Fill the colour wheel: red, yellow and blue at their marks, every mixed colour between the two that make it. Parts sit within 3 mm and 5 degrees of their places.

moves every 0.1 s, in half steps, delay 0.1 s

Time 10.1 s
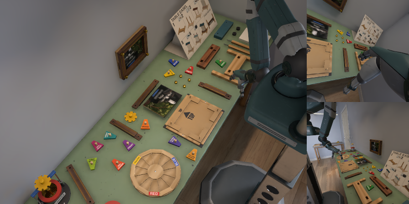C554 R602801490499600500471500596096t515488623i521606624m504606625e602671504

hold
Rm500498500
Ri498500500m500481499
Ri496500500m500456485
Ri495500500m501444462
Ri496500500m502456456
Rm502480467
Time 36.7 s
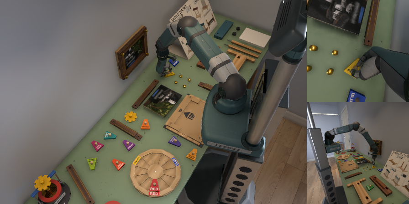C554 R518851563553580528429560463000t521537623i518558608m506544574e537723514

hold
hold
Rt501507498
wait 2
R500492500
R500480500
R498454498
R497434490500496500500t503505498
R494436465500488500500t504505498
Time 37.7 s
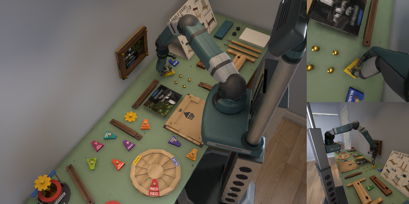C554 R517844562553580528429560463000t521538623i518559609m506544574e538715512

R486452438500478500500t504505498
R480472407500466500500t502504499
R474490385498458500500t499505499
R473498375498454498500t496505499
R473500375500454500500
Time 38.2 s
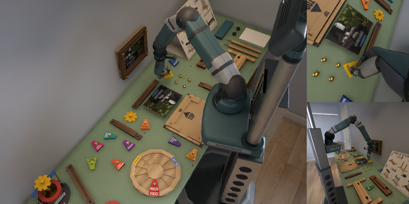C554 R512835540543580543443560444000t525539622i518559609m506544574e532700498

R473500375500454500500
R473500373498452500500
R473502373498452498500
R473502375500452500500
R473500375500452500500
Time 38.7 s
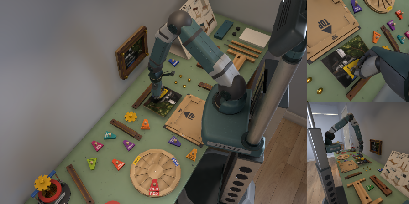C554 R504835506520580557473560425000t522539623i518560609m506544574e522693479

R473500375500454500500
R473500375500454500500
R473500376500452498500
R473502376500452498500
R473502376500452500500
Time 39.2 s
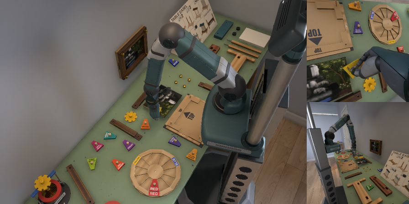C554 R496835472493580560509560421000t522539623i518560609m506544574e515691455

R471500376500452500500
R471500376500452500500
R470502378500452500500
R470502378500454500500
R470500378500454500500
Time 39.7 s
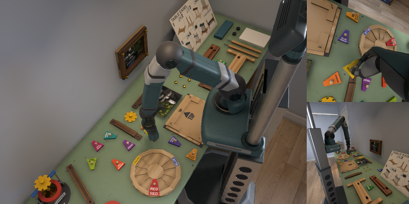C554 R488835438468580551543560433000t522539623i518560609m506544574e514692430

R470502382500454500500
R472508399500460500500
R478516419500468502500
R487530450500480502500
R494542477500490500500
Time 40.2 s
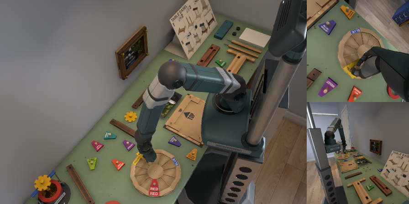C554 R481838410452580536564560452000t522539623i518560609m506544574e514697414

R497538494
R498524498
R500510500
hold
hold
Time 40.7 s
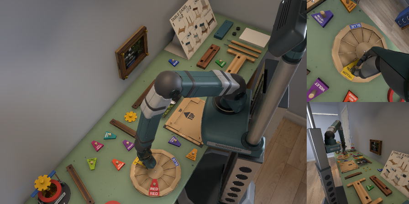C554 R480845408451580535565560454000t522539623i518560609m506544574e512702412

hold
hold
R500500500500490500500
R502500498500482500500
R502500496500480500500
R502500496500480500500
